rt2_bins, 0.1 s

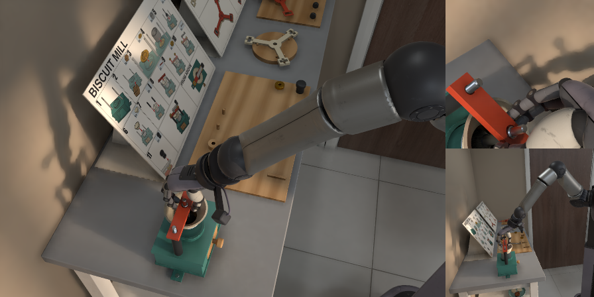R 505 -444 154, 3 -2 -100, 65 -76 4, 25, tips 12 18 105, 20 55 106, 5 56 106, -9 36 47. Base. Camera 668 -31 893, -32 -52 -79, -85 53 -1

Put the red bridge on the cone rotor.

0 128 128 128 128 128 128 106 128 125 128 128 132 128 128 132 128 128 128 130 128 128 128
